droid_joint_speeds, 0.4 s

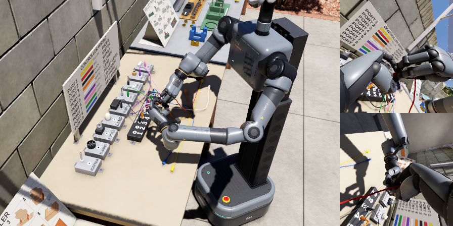R joints 29 16 -42 123 3 -90 -8, 537 -11 244, 47 -32 -83, 58 81 2, 3, tips 17 34 123, 24 54 125, 6 54 124, -13 42 57. L joints 35 29 -30 73 141 -64 -11, 547 -28 226, -60 -80 4, -79 58 -23, 2, tips 15 -33 108, 25 -57 110, 6 -45 63, -14 -43 56. Torso joints 743. Base. Camera 1090 1214 1361, -32 -67 -66, -91 41 3

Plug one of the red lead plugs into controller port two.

[0.03, -0.02, 0.00, 0.02, 0.00, -0.06, 0.01, 1.00, 0.000, 0.000, 0.000, 0.000, 0.000, 0.000, 0.000, 0.000, 0.000, 0.000, 0.000, 0.000, 0.09, -0.07, 0.06, -0.30, -0.01, -0.18, -0.07, 0.86, 0.002, 0.015, 0.001, 0.003, -0.023, -0.001, 0.000, 0.001, 0.014, 0.000, 0.005, 0.014, 0.000, 0.000, 0.000, 0.000]
